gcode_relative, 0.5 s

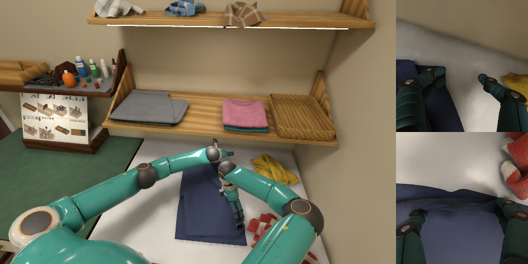R 559 -161 805, 10 -14 -99, -73 -68 3, 126, tips 0 -72 145, 12 71 147, -12 71 147. L 810 -26 836, 75 0 -66, 28 -91 31, 60, tips 0 39 145, 12 -38 147, -12 -38 147. Base. Camera 26 -250 1601, 72 34 -60, 42 -91 -1

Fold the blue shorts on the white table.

T1 G91 G1 X0.0 Y0.0 Z0.0 A0.0 B0.0 C0.0 S125.0
T1 M100 (middle) 0.0 -0.1 -0.6
T2 G91 G1 X0.0 Y0.0 Z0.0 A0.0 B0.0 C0.0 S60.7
